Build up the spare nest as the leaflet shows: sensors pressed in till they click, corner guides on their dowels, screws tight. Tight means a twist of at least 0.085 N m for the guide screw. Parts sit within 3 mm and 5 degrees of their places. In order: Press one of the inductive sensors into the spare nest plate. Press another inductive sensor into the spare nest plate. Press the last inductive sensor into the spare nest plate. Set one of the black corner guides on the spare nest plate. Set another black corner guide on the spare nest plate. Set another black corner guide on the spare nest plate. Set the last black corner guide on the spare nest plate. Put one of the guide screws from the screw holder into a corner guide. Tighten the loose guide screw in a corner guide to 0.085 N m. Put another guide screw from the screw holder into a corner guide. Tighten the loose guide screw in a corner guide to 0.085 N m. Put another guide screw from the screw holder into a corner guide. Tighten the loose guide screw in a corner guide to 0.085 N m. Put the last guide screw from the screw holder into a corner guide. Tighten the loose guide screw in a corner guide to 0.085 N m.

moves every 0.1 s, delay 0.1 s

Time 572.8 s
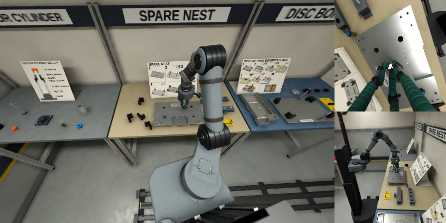C551 R538670398510599513537509407022e541556351 E483552

R508498490512501488500e491495482
R508499490513501489500e494502484
R510500488514501488500
R511499486516501487500
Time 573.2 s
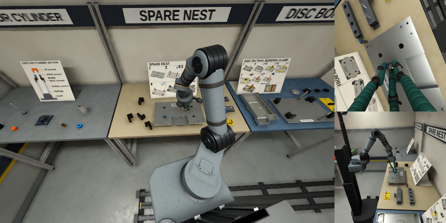C551 R542669395524593529538518409023e538553343 E483552

R510498486518501485500
R510498486519501484500
R510498486520501484500
R510498486519501484500
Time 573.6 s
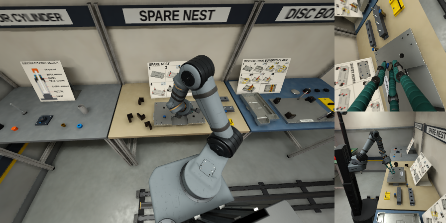C551 R547669388546571553543535417023e528559337 E483552

R511497485519501484500
R511497485519501484500
R511497484518501484500
R511496484518501484500
